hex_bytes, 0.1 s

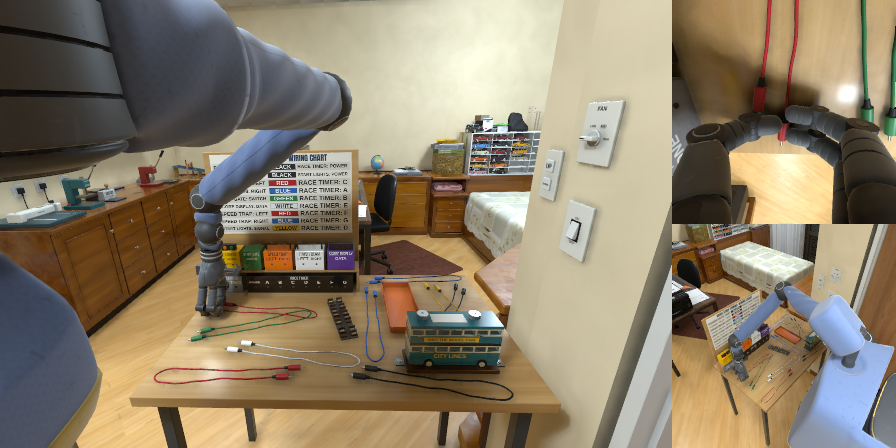R -386 551 839, -7 100 1, -7 0 -100, 4, tips 0 -14 159, 15 11 159, -15 13 160. Base. Camera 556, -1 31 95, 100 2 0

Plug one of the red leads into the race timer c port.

800800800800800800FFF800800800800800800800800800800800800
